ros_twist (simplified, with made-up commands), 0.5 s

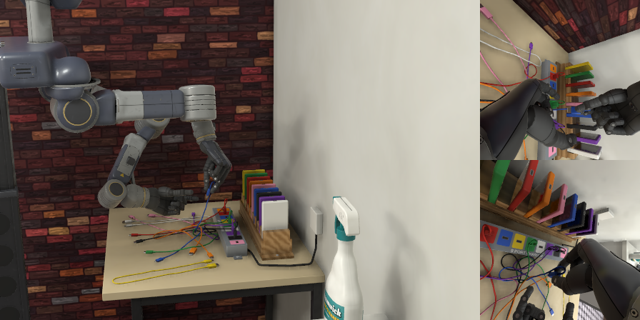R 479 -13 162, -39 -7 -92, 74 -61 -27, 0, tips 15 37 125, 16 55 126, 7 45 63, -10 40 57, -22 41 51. L 422 -7 142, 90 -44 4, -40 -77 50, 50, tips 17 -3 124, 15 -92 125, 6 -43 74, -10 -41 65, -22 -39 58. Base. Camera -71 -1752 739, 34 91 -26, 94 -35 -1

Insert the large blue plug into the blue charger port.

right_twist: {linear: {x: 0.031, y: 0.017, z: 0.001}, angular: {x: 0.16, y: 0.06, z: 0.13}}
right_gripper: {position: 0.000}
right_thumb: {thumb_x: 0.000, thumb_y: 0.000, thumb_z: 0.000}
right_index: {index_x: 0.000, index_y: 0.000, index_z: 0.000}
right_middle: {middle_x: 0.000, middle_y: 0.000, middle_z: 0.000}
right_ring: {ring_x: -0.002, ring_y: 0.003, ring_z: -0.001}
right_little: {little_x: 0.000, little_y: 0.000, little_z: 0.000}
left_twist: {linear: {x: -0.017, y: -0.003, z: 0.016}, angular: {x: -1.08, y: -0.17, z: 0.47}}
left_gripper: {position: 0.050}
left_thumb: {thumb_x: 0.000, thumb_y: 0.000, thumb_z: -0.002}
left_index: {index_x: 0.000, index_y: 0.000, index_z: 0.000}
left_middle: {middle_x: 0.000, middle_y: 0.000, middle_z: 0.000}
left_ring: {ring_x: 0.000, ring_y: 0.000, ring_z: 0.004}
left_little: {little_x: 0.001, little_y: 0.000, little_z: 0.002}
cmd_vel: {linear: {x: 0.000, y: 0.000}, angular: {z: 0.000}}
